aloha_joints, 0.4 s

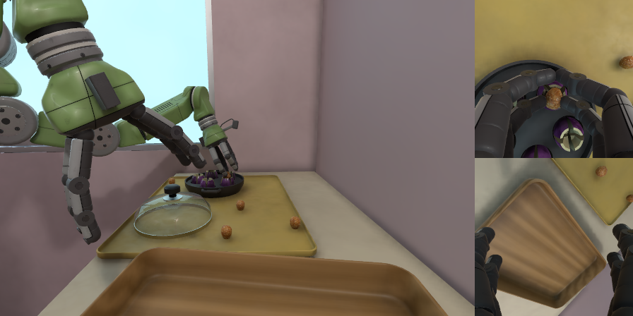R joints -9 -45 90 93 117 156 95, 425 -123 177, 35 13 -93, 80 47 37, 126, tips 18 -74 147, 18 74 147, -18 74 147, -18 -74 147. L joints 23 8 53 54 160 123 -167, 617 328 80, 38 -24 -89, -33 -94 12, 0, tips 18 8 144, 18 -6 142, -18 -15 146, -18 15 146. Torso joints 636. Base. Camera 476 -438 272, 21 96 -20, 98 -21 -2
[0.409, 0.145, 0.929, 0.939, 2.784, 2.147, -2.915, 0.00, 0.018, 0.008, 0.144, 0.018, -0.006, 0.142, -0.018, -0.015, 0.146, -0.018, 0.015, 0.146, -0.161, -0.782, 1.568, 1.615, 2.050, 2.725, 1.657, 1.00, 0.018, -0.074, 0.147, 0.018, 0.074, 0.147, -0.018, 0.074, 0.147, -0.018, -0.074, 0.147, 0.636, 0.000, 0.000, 0.000]

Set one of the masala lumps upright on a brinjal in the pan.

[0.368, 0.227, 0.944, 0.844, 2.630, 2.245, -2.841, 0.00, 0.018, 0.007, 0.143, 0.018, -0.004, 0.141, -0.018, -0.004, 0.141, -0.018, 0.004, 0.142, -0.161, -0.782, 1.568, 1.614, 2.050, 2.725, 1.657, 1.00, 0.018, -0.074, 0.147, 0.018, 0.074, 0.147, -0.018, 0.074, 0.147, -0.018, -0.074, 0.147, 0.636, 0.000, 0.000, 0.000]
